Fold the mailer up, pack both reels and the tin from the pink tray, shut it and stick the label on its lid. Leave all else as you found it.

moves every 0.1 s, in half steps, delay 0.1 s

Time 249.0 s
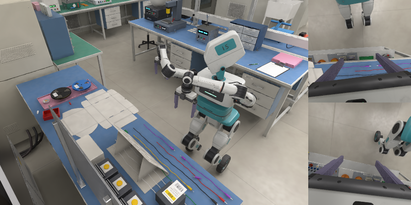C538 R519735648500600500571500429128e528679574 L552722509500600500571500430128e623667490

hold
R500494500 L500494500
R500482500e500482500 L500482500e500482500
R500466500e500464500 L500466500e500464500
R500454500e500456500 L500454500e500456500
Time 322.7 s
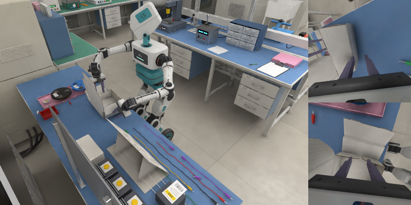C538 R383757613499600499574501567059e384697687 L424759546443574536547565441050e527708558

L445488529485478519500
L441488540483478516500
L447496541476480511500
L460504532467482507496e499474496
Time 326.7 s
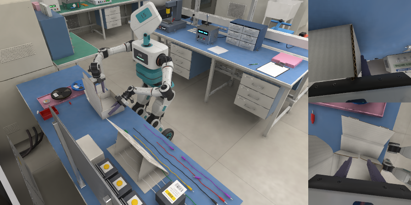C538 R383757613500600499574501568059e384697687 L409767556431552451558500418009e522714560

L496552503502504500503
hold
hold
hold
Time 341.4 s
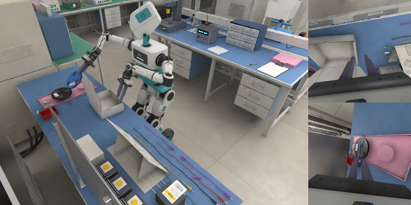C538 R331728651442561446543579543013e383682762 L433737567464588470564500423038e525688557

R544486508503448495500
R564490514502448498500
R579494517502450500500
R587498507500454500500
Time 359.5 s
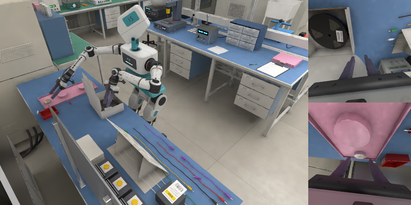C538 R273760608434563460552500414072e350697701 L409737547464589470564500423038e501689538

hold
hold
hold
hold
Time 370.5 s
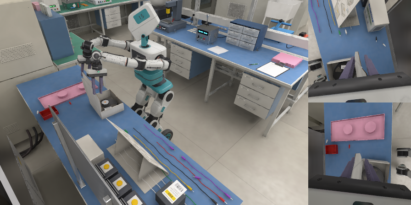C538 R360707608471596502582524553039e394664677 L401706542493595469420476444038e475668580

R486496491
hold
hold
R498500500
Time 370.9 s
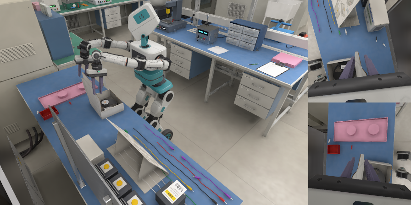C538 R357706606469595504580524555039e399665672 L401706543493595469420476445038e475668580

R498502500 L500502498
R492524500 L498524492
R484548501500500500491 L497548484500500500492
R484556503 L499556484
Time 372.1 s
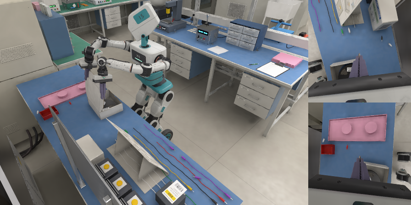C538 R362719612468595503579525556002e387667684 L409719545492595469420475445001e487674568

R516506511493538493500 L514504511509462504500
R518506509490546492500 L515504513511452506500
R520506506490550492500 L513504514511450506500
R521506504490550492500 L511504516511450506500
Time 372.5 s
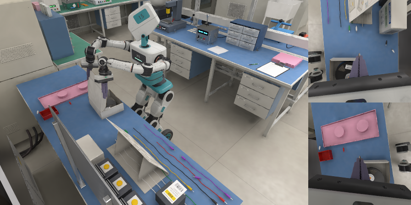C538 R365720614472596506591524534002e386668684 L412720548496596472437476426001e487674568

R521506504490550492500 L510504518512450508500
R521506502488550492500e498498502 L508504519512450508500
R520506500488550492500 L506504519512450508500
R520506496490550492500 L504504522511448506500
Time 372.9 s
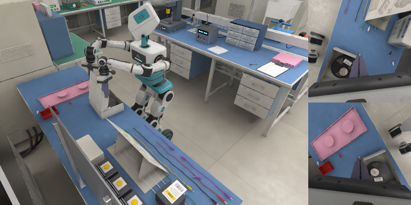C538 R369721615480598507598520496002e386669684 L414721552500598479470480407001e487675568

R519506494490550492500 L502502522511450506500
R519504492488550492500 L500502520511450506500e502498502
R519504492489550494500 L498502521512450508500
R518504488489550494500 L496502521512450508500
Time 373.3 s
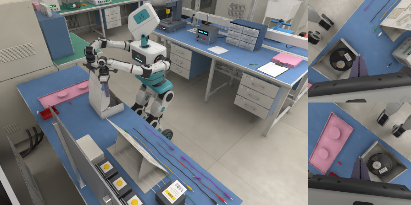C538 R374721614488599505590513459002e386669684 L415722556501599487508487401001e486676568

R518504486488550492500 L496502521512450508500
R518504486489550494500e496498509 L494502522510450508500
R518506488485548497500 L496504521508452511500
R523514493480542504500 L503512524504458520500
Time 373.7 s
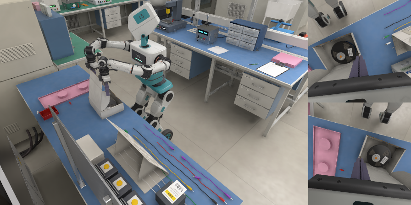C538 R378722611495600500569504428002e385670685 L414722561498600494544496411001e487677567

R529522500476536513500 L511520526497464525500
R533532510476524521500 L522528528490476531500
R534538520475510529500 L532534526484490534500e589522466
R533542524478502533500e488492541 L533540524480500532500
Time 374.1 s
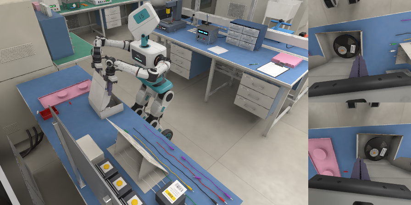C538 R384727612480596483548494412002e379670698 L417728567477596486566505425001e506683558

R527544523482496532500e494490524 L531540520479504527500
R520536518487496525500 L523534514482506520500
R513524512493498516500 L516522509490504512500
R505512505498498509500 L507510505497502505500
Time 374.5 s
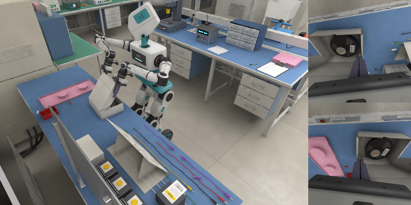C538 R390735616462587470551493414002e378668701 L422735570459587473563506423001e516687555

L503502504
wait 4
R500502500500502500518
hold
hold
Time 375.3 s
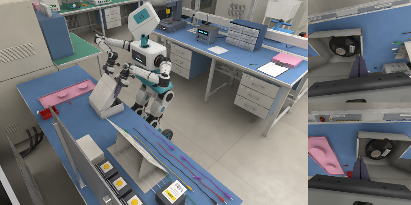C538 R390736617459586469552494415002e378668701 L423736571457585471563506422001e518688555

hold
hold
hold
R505492503
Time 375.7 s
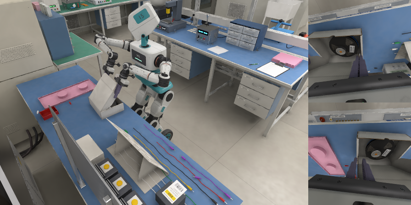C538 R390736617459586469552494415020e378668701 L423736571457586472563506422001e518687555

R522464516502496502500
R529438535503494504500
R496438562503494504500
R460444575505490503511
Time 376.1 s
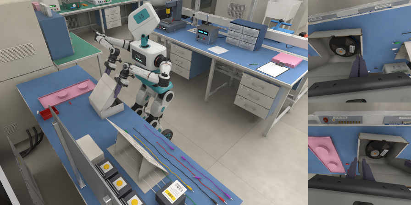C538 R394727622458585469555496416020e379665703 L423736571457586472562506422001e518687555

R462424554507476507500e496480584
R480400522513462514522e510466553
R492394500516454517500e517466523
R495408485516452519515e515474505
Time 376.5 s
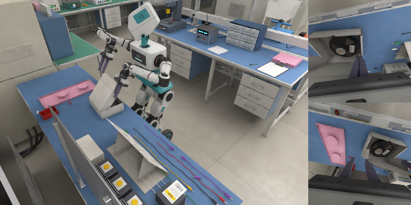C538 R388706632459584465574508434042e379658721 L423736571457586472562506422001e518687555

R497436466516450519500e511482486
R501464451516450519514e508490470 L500502498500500500500
R501482441516450519500e507496462
R500492437516450519515
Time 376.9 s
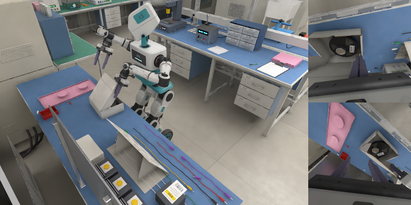C538 R388696622462583460591527468071e381656715 L423736571457586472562505422001e518688555

R501494435514450518500
R501494435514450518515
R501494435514450520500
R501494435514450520515
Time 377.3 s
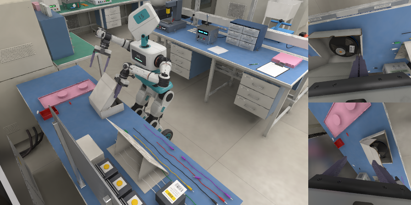C538 R388695608467583456591541508101e383657705 L423736571457586472562505422001e518688555

R501494435514450518500
R504498438514452518510e516502456
R508506449511458516500e514502467
R514518469507468513500
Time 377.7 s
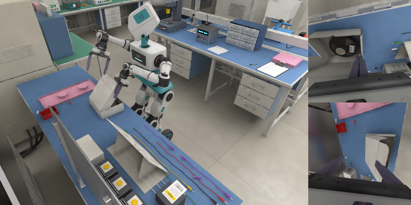C538 R389695595472584454576549543126e386658695 L423736571457586472562505422001e518687555

R521536494504482507500
R527546513 L500502500500500502518
R519532513
hold
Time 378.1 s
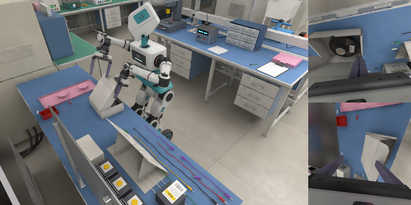C538 R394702595473584453570551550126e385660695 L423736571457586472562505422003e518688555

hold
hold
hold
L505492503
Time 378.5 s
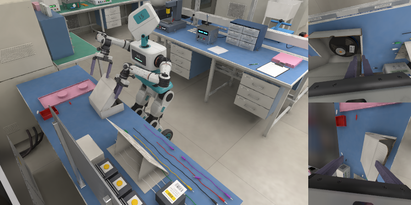C538 R394703595473584453571550550126e385660695 L423736571457586472562506422019e518688555

L525464513498502498500
L547438511497504496500
L561444470
R505506503 L554464424502502498507
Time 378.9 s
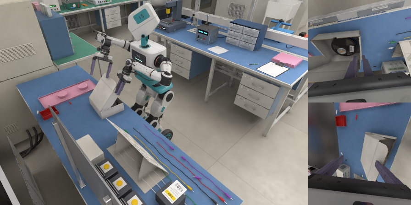C538 R394703595473584453571550550126e385660695 L432726570457586471561504421019e526685555

R521528514 L502482408513504491500
R535552524 L447492415524506485520
R536564530e490510510 L419502432526508485500e415490502
R536566530e489510508 L413510450522508489528e404490509
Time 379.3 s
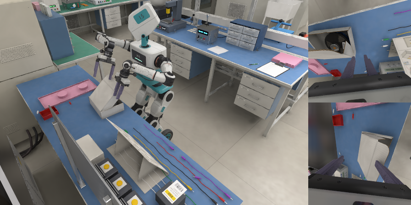C538 R400712600473584453571550549126e383662697 L425724552464592487558511419039e521685555

R536566526e490516502 L406520476519506494500
R532570520e491522496 L398532502516506499530
R528574519e493524493 L394542519511506502500
R524574518e492526491 L392548529509506504531
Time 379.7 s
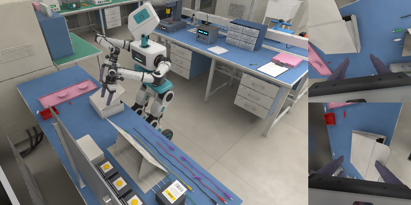C538 R406725604472584453571551549126e381665697 L407729550466594500554520418091e504685558

R521576514e492528489 L393554535509506504500
R516570511 L401560538507506505512
R509542506 L418574537505504505500
L434588535503502504500
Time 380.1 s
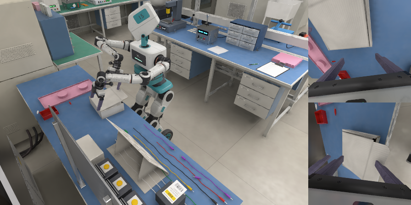C538 R410741607473584453571550550126e380671694 L385741557464593509550527418124e483690567

L450602534
L463602532
L485572527
L502536520500500502500e513516491
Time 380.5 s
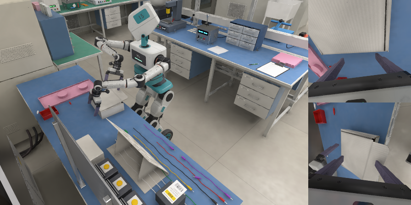C538 R410741607473584454571550550126e380672694 L376763564464593510549528417124e474702574

L506512509e510502490
hold
hold
hold
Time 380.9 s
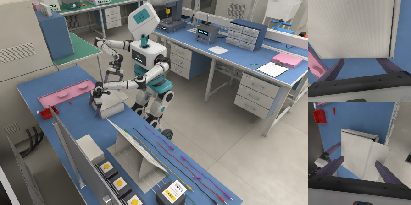C538 R410741607473584454571550550126e380672694 L376765566463592510549529418124e475702573

R507520505 L503500506500502500500
R514540509500502500500 L506500511
R511552506 L504502507500502500500
R500552500
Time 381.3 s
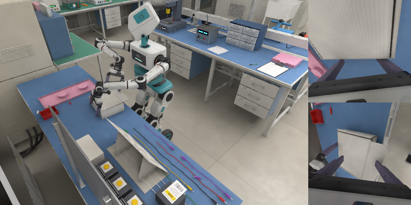C538 R412746608472584454571550549126e380674693 L377765567463592510548528417124e476702572

R491554494 L500500502
R481552487
R484538489
R491522496
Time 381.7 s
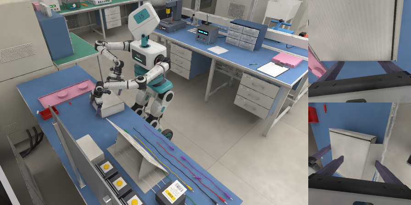C538 R410755607474585454572549550126e379680691 L377765567463592510548528417124e476703572

R503516504500502502500
R514514511500502500500e505496493
R523510516500500500500e505496493
R522504516500500500500
